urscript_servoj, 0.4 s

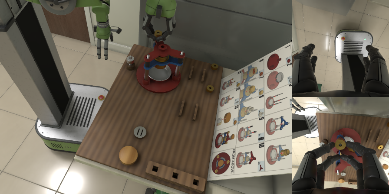R joints -13 -15 71 57 117 151 136, 481 -104 1031, 0 0 -100, 100 -10 0, 25, tips 17 -20 146, 18 21 146, -18 7 142, -18 -7 142. L joints -16 -30 3 93 158 78 -96, 208 161 696, 0 0 -100, 0 -100 0, 126, tips 18 74 147, 18 -74 147, -18 -74 147, -18 74 147. Torso joints 830. Base. Camera 483 -732 1526, -2 58 -81, 99 11 6
servoj([-0.2284, -0.2538, 1.2470, 0.9958, 2.0411, 2.6428, 2.3685]) # right
rq_move(204) # right
set_thumb([0.017, -0.020, 0.146]) # right
set_index([0.018, 0.021, 0.146]) # right
set_middle([-0.018, 0.007, 0.142]) # right
set_ring([-0.018, -0.007, 0.142]) # right
servoj([-0.2789, -0.5299, 0.0473, 1.6317, 2.7587, 1.3579, -1.6757]) # left
rq_move(0) # left
set_thumb([0.018, 0.074, 0.147]) # left
set_index([0.018, -0.074, 0.147]) # left
set_middle([-0.018, -0.074, 0.147]) # left
set_ring([-0.018, 0.074, 0.147]) # left
set_torso([0.830])
set_base([0.000, 0.000, 0.0000])

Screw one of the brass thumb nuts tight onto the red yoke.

servoj([-0.2224, -0.2717, 1.3614, 0.9182, 1.9966, 2.6950, 2.3104]) # right
rq_move(172) # right
set_thumb([0.018, -0.030, 0.146]) # right
set_index([0.018, 0.029, 0.147]) # right
set_middle([-0.018, 0.023, 0.145]) # right
set_ring([-0.018, -0.022, 0.145]) # right
servoj([-0.2791, -0.5278, 0.0413, 1.6365, 2.7583, 1.3589, -1.6759]) # left
set_base([0.000, 0.000, -0.0001])
